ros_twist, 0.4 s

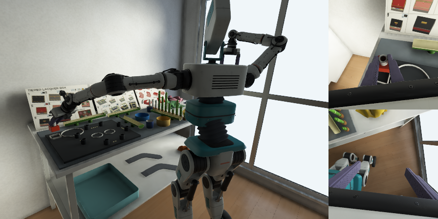R 300 -322 1225, 0 0 -100, 0 -100 0, 128. L 332 887 907, 53 56 -64, 72 -69 0, 25. Base. Camera -771 600 1285, 90 -34 -28, -34 -94 3

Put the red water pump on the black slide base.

right_twist: {linear: {x: 0.000, y: 0.000, z: 0.000}, angular: {x: 0.00, y: 0.00, z: 0.00}}
right_gripper: {position: 0.128}
left_twist: {linear: {x: -0.053, y: -0.014, z: -0.036}, angular: {x: -0.01, y: -0.01, z: -0.21}}
left_gripper: {position: 0.001}
cmd_vel: {linear: {x: 0.000, y: 0.000}, angular: {z: 0.000}}
